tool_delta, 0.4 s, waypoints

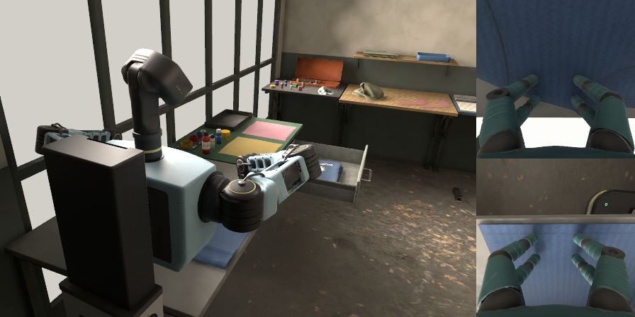R 48 750 1157, 0 100 0, -38 -1 -92, 50, tips 18 -33 131, 19 33 131, -19 33 131, -19 -33 131. L -500 751 1381, 0 100 0, -38 0 -93, 51, tips 18 34 131, 19 -33 131, -19 -33 131, -19 33 131. Base. Camera 1512, 1 40 91, 100 -3 0

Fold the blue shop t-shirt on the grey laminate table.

R500500505500500500501t500500500i500500500m500500500r500500500 L500500506500500500501t500500500i500500500m500500500r500500500 B500500500
